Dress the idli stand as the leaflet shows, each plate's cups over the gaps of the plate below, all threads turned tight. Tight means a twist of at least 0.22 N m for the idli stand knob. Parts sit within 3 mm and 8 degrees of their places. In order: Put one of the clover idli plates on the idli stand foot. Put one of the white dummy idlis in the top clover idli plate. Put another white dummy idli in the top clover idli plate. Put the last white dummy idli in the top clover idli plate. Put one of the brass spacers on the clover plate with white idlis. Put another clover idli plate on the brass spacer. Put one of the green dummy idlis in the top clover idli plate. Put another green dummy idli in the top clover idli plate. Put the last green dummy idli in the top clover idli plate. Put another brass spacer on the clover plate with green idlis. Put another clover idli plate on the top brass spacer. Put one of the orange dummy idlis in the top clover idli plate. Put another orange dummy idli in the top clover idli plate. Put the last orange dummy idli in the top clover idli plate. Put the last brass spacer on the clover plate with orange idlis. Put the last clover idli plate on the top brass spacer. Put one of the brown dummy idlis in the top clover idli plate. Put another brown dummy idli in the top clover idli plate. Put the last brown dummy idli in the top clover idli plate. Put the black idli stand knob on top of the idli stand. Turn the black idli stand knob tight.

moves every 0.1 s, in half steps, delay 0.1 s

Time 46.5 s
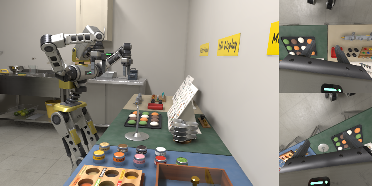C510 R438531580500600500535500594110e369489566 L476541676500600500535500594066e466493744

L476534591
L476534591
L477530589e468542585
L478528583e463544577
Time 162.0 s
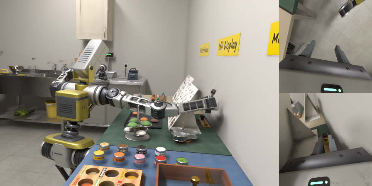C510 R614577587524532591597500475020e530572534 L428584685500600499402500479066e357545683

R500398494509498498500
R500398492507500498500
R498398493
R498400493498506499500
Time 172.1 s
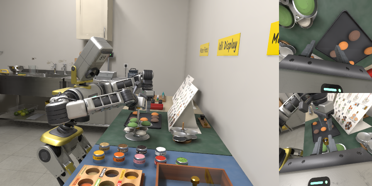C510 R502569531527536590596500471020e425558447 L513584567499600500469500595066e504545636

R500568500
R501570498e497522497
R500556500e500514500
R500536500
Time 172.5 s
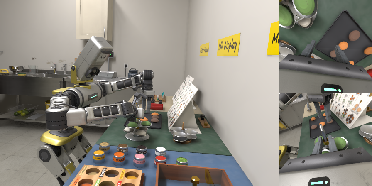C510 R502582531527535590596500471020e424562446 L513584567499600500469500595066e504545636

R500516500
hold
hold
hold
R500500500500500500520
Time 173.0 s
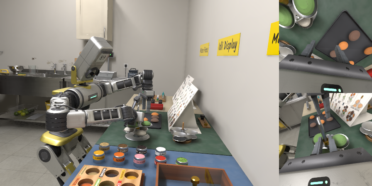C510 R502585531527536590596500471020e424564446 L513584567499600500469500595066e504545636

hold
hold
hold
R497496489 L503502513500498500500
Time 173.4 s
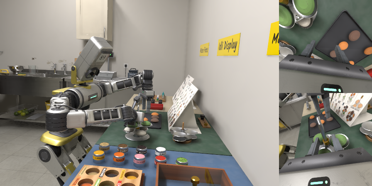C510 R502585531527536590596500471040e424564446 L513584567499600500469500595066e504545636

R493486473 L512506534500492500500
R500478459498502499500 L519510561500486500500
R518476447496504501500 L526514583500480500500
R548484452493506504500 L531518597500478500500
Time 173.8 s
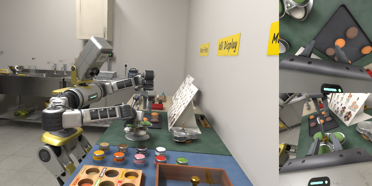C510 R502582524528536589595500470040e421563445 L516585576499600500462500593066e503546643

R578498471491510504500 L533518602500476500500
R596510488490512506500e570484524 L533520604502476501500
R601512491488512505500e574482532 L533518604502476501500
R600512491489512503500e577482539 L533518602501476498500
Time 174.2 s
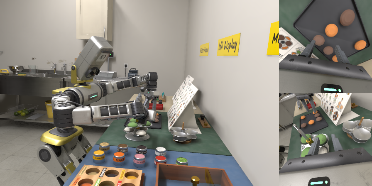C510 R519581518532543584593501464040e430561449 L523589598499600500446500584066e497551661

R600514491489514503500 L533520604500476500500
R601510491489514503500 L532518599500478500500e460514551
R601510493488512505500 L531518595502478501500e462508544
R598512499488512505500 L525522577502482499500
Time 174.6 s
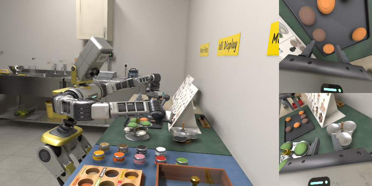C510 R541584516538551577589501455040e447557458 L530594621500600500432500573066e488556675

R592510503491512504500 L516528550501488498500
R572514509493510502500 L508524525
R544520514496506501500
R522520512 L500502500
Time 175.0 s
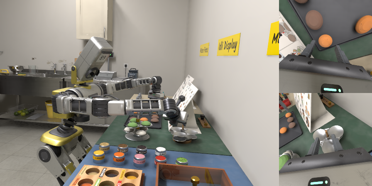C510 R559587518541557571586501449040e464558475 L533599630500600500427500568066e483558680

hold
L500500500
hold
hold
R511516515
